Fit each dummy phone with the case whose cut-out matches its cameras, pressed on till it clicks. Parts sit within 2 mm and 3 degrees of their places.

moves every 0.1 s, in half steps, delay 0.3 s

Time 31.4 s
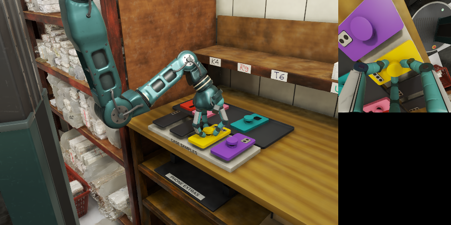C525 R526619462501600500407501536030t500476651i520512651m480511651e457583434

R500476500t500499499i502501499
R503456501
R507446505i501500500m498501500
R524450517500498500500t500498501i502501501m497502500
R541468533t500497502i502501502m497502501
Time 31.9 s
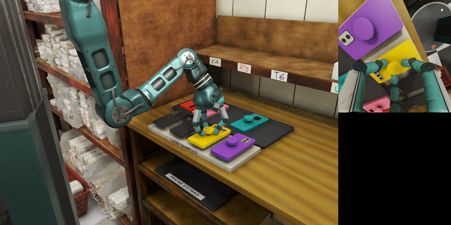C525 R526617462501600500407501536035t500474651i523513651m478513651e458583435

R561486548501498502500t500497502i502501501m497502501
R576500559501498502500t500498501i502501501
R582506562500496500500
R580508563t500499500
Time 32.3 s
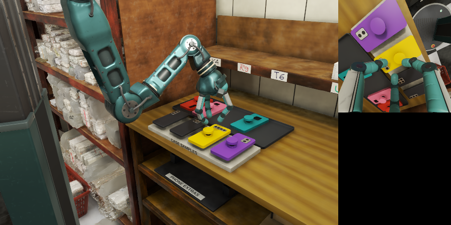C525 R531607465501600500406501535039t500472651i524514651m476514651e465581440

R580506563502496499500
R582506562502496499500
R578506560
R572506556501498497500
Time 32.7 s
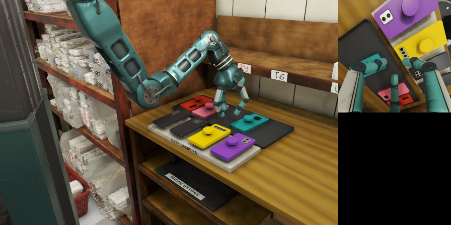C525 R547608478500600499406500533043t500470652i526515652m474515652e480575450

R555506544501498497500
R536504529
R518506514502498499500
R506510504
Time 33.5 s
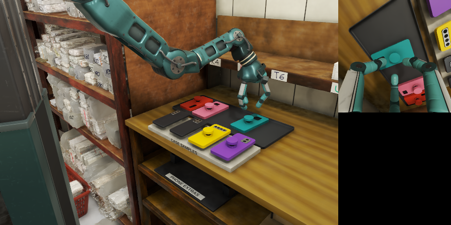C525 R568610494500600500405500530043t500470652i526515652m474515652e497559462

hold
hold
R499510498
R499522498
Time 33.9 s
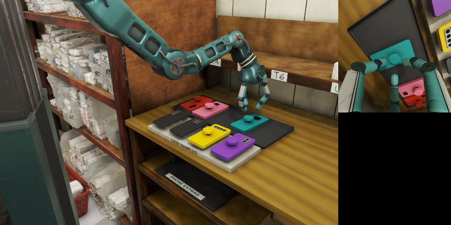C525 R568612494500600500405500530043t500470652i526515652m474515652e497559462

R501536497
R502544499
R502544499
R500538500
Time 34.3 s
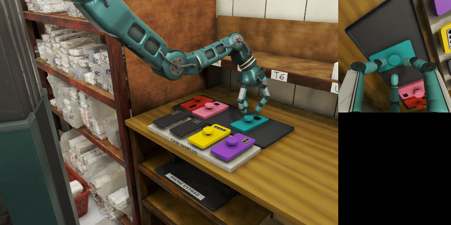C525 R568615494500600500405500530043t500470652i526515652m474515652e497560462

R500526500
R500516500
R500508500
hold
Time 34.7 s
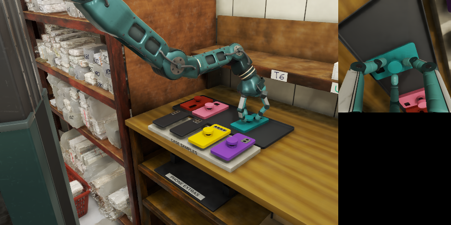C525 R568624494500600500405500530043t500470652i526515652m474515652e497559462

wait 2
R500500500t500505500i496498500m503498500
R500502500
Ri496498500m504498500
Rt500505500i496498500m504498500
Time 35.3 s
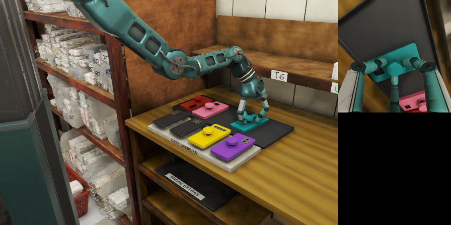C525 R568625494500600500405500530043t500470652i526515652m474515652e497559462

Ri496498500
R500498500t500505500i496498500m504498500
R500488500t500504498i493496497m506496497
R500474500t500514493i481489490m518489490
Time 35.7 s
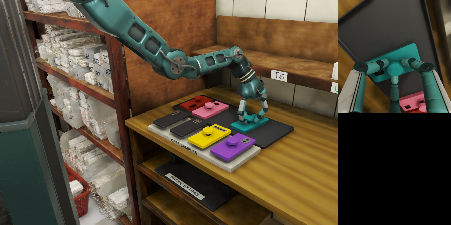C525 R568625494500600500405500530033t500476652i522512653m478513652e497559462

R496454500t500523488i471483481m528484482
R485440496t500524487i470483480m529483481
R462442490500498500500
R436454483498496501500t500522488i472484481
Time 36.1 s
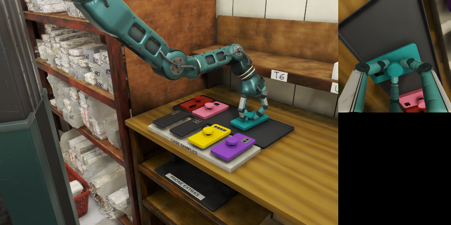C525 R568622494500600500405500530028t500479652i519511652m480511651e497559462

R412470479498496501500
R396478475500496500500
R388484472499494503500
R387484471499494503500
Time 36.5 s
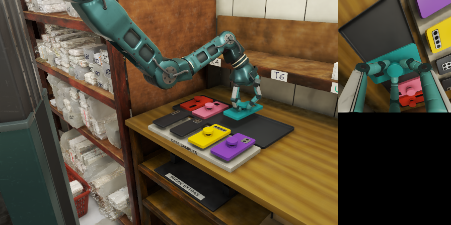C525 R561612492500600500404500529026t500479651i518511651m481511651e491565459

R388486472499494503500
R389486474498494501500
R394486474
R401486475499496503500
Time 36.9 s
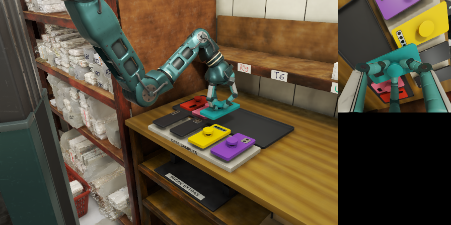C525 R536607486501600500403501525026t500479651i518511651m481511651e475576452

R424490482499496503500
R449496487
R477504494
R493510499
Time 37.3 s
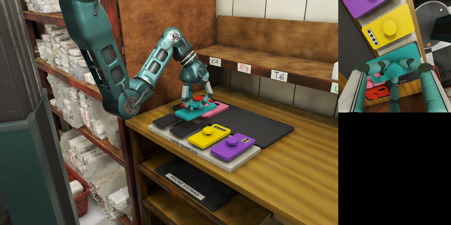C525 R515604481501600500402500522026t500479651i518511651m481511651e461581444

R501510502
R501508502
R500506500
hold
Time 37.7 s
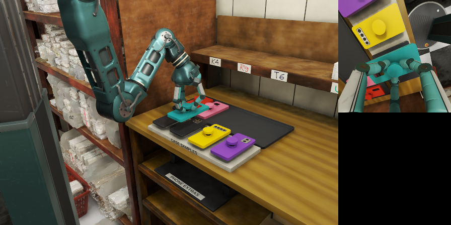C525 R510604480500600500402500521026t500479651i518511651m481511651e458582440

hold
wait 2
R500510500
R499524498
R499540498
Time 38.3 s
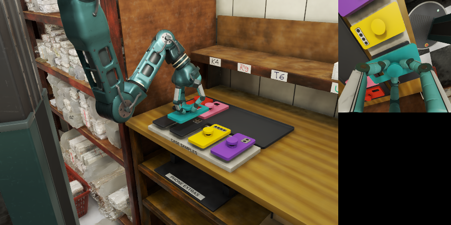C525 R510606480500600500402500521026t500479651i518511651m481511651e457582440

R499550498
R500548500
R500538500
R500528500
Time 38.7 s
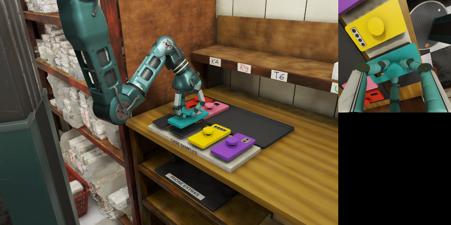C525 R510610479500600499402500521026t500479651i518511651m481511651e456583438

R500524500
R498522501500498500500
R498524501
R498528501
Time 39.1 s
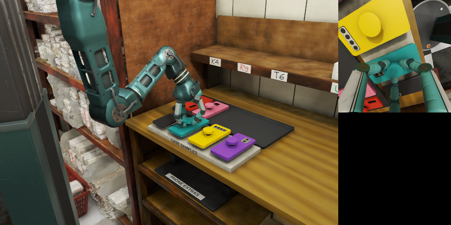C525 R510619479500600500402500521026t500480651i518511651m481511651e454583435

R498530501
hold
hold
R498516501
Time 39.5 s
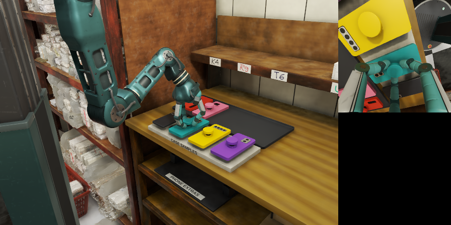C525 R510619479501600500402501521026t500480650i518510650m481511650e453583435

R498504501
R498498501
R498496501
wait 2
R498498501t500511495i485491492m515491492
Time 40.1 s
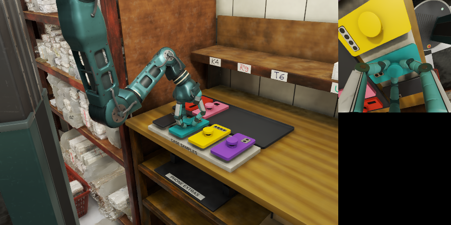C525 R510619479500600499402500521025t500480650i518510651m481511650e453583435

Rt500500499i499500500m501500500
R498500501t500499500i501500500m499500500
Rt500499500i501501500m499501500
Rt500499500i501501500m498501500
R498498501t500498500i502501500m498501500
R498488501t500492501i507504501m494504501
